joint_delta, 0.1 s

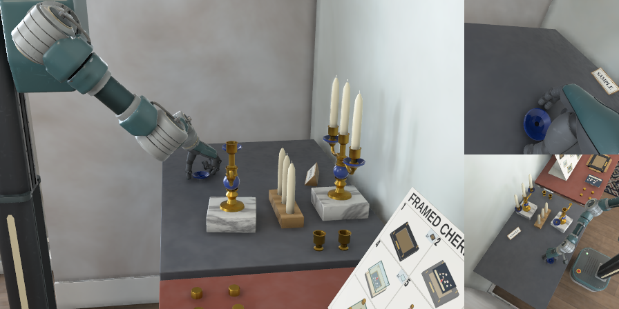R joints 44 -5 -94 75 13 -55 73, 400 285 19, -8 14 -99, 88 48 0, 72, tips 15 3 125, 24 90 125, 6 90 125, -10 40 66, -21 39 59. Torso joints 826. Base. Camera 341 -1331 671, 9 93 -34, 99 -10 -1

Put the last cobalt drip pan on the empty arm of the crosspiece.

R500500500498500502500497t500502500i500497500m500497500r500500499l500499501
